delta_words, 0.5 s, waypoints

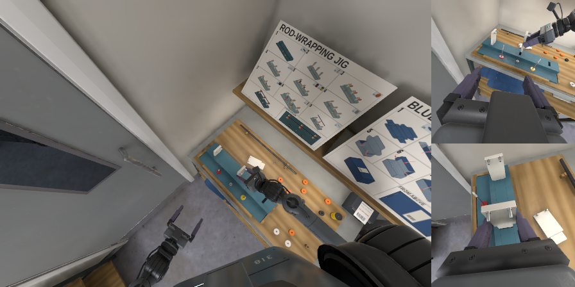R 147 830 149, -48 72 50, 73 1 68, 53. L -111 756 -49, 47 42 78, 86 0 -51, 94. Base. Camera 957, 0 93 36, 100 0 0

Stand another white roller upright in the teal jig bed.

R down 10 tipaway 0 close 11 L up 1 B500500500
